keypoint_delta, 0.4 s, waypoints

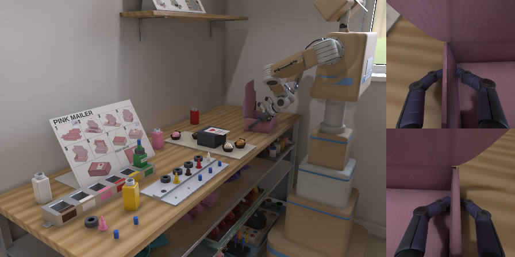R 430 555 1909, -68 66 32, 42 0 91, 4, tips 0 -6 145, 0 15 146. L 339 546 1714, -67 67 31, 42 0 91, 14, tips 0 16 145, 0 -15 145. Base. Camera 578, 0 31 95, 100 1 0

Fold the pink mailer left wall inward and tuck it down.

R501505499500499503496499495t500510495i500480491 L499501500495499488506499513t500481491i500527487 B500500500
